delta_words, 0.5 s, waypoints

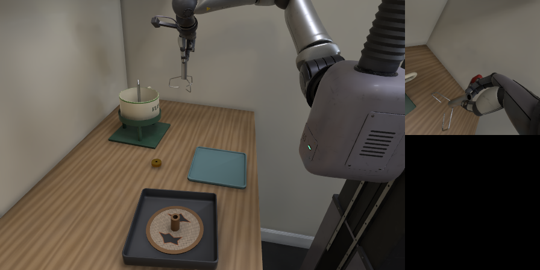R -45 237 876, 0 100 2, 11 -2 99, 13, tips 13 27 104, 20 52 105, 6 53 105, -8 35 48. Base. Camera 1359, 4 52 85, 100 -7 0

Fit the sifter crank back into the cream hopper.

R left 109 up 58 near 56 tipaway 2 ccw 1 close 13t502509497i498495498m500495498r500501499
